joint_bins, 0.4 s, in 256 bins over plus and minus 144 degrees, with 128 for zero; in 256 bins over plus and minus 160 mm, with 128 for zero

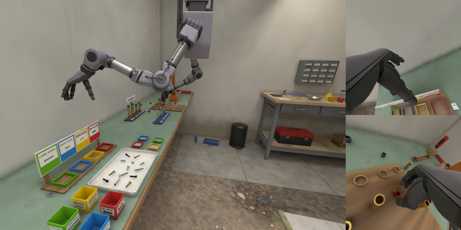R joints -29 31 92 -12 -57 93, 255 -549 43, 0 0 -100, 34 -94 0, 36, tips 15 21 124, 23 73 125, 5 73 125, -11 40 66, -27 37 60. L joints 25 25 91 25 -79 1, 592 424 282, 0 0 -100, -100 0 0, 96, tips 15 12 123, 26 -105 124, 5 -106 125, -16 -106 122, -40 -102 103. Torso joints 647. Base. Camera 110 1223 464, 2 -95 -31, -100 -3 2

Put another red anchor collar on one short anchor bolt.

130 126 125 127 130 127 67 128 133 128 128 122 128 128 122 129 128 128 128 128 128 128 128 128 128 128 128 128 255 128 128 128 128 128 128 128 128 128 128 128 128 128 128 128 128 128 128 128
